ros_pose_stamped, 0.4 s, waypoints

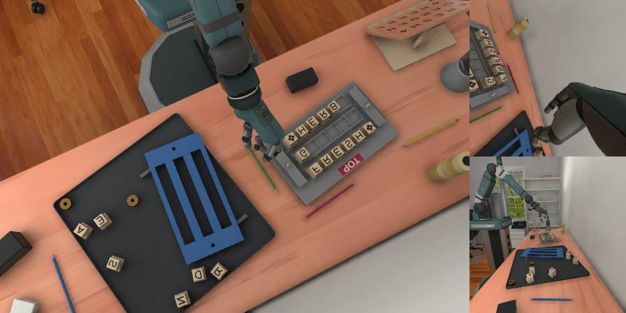R 65 581 996, 31 20 -93, -41 91 5, 19, tips 15 23 124, 15 71 125, 7 43 74. Base. Camera 208 767 1849, -10 -22 -97, -90 44 0
pose: {position: {x: 0.0653, y: 0.5814, z: 0.9959}, orientation: {x: -0.203, y: 0.961, z: 0.065, w: 0.176}}
gripper: {position: 0.0188}
thumb: {thumb_x: 0.0145, thumb_y: 0.0233, thumb_z: 0.1242}
index: {index_x: 0.0149, index_y: 0.0711, index_z: 0.1255}
middle: {middle_x: 0.0067, middle_y: 0.0431, middle_z: 0.0736}
base: {forward: 0.0000, left: 0.0000, turn_left: 0.000}

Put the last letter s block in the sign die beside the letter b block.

pose: {position: {x: 0.0650, y: 0.5814, z: 0.9959}, orientation: {x: -0.203, y: 0.961, z: 0.065, w: 0.175}}
gripper: {position: 0.0186}
thumb: {thumb_x: 0.0147, thumb_y: 0.0237, thumb_z: 0.1242}
index: {index_x: 0.0148, index_y: 0.0702, index_z: 0.1254}
middle: {middle_x: 0.0067, middle_y: 0.0432, middle_z: 0.0738}
base: {forward: 0.1268, left: 0.0000, turn_left: 0.000}
